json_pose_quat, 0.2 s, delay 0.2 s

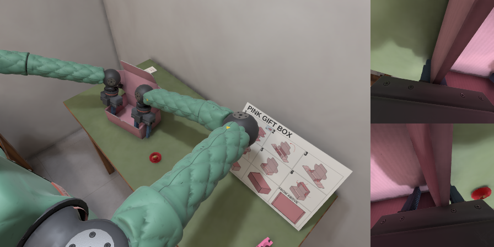R 623 162 18, -34 -1 -94, -3 -100 2, 61. L 638 371 20, -31 2 -95, -6 -100 0, 9. Base. Camera 90 -420 959, 55 34 -76, 51 -86 -2
{"right": {"position": [0.623, 0.162, 0.018], "rotation": [0.007, 0.985, -0.016, -0.171], "gripper": 0.061}, "left": {"position": [0.638, 0.371, 0.020], "rotation": [0.005, -0.987, 0.030, 0.157], "gripper": 0.009}, "base": [0.000, 0.000, 0.000]}

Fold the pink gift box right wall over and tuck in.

{"right": {"position": [0.624, 0.157, 0.014], "rotation": [-0.004, 0.982, -0.024, -0.185], "gripper": 0.029}, "left": {"position": [0.638, 0.372, 0.019], "rotation": [0.006, -0.985, 0.026, 0.171], "gripper": 0.004}}
